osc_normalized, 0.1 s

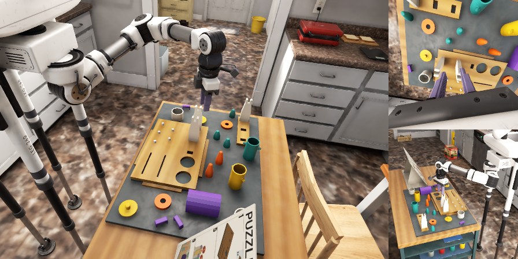R 698 75 192, 0 1 -100, 41 -91 -1, 32. Base. Camera 748 -619 672, -9 75 -66, 98 17 7

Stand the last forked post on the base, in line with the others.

[0.049, 0.047, 0.005, -0.005, -0.003, 0.186, 0.43, 0.000, 0.000, 0.000]
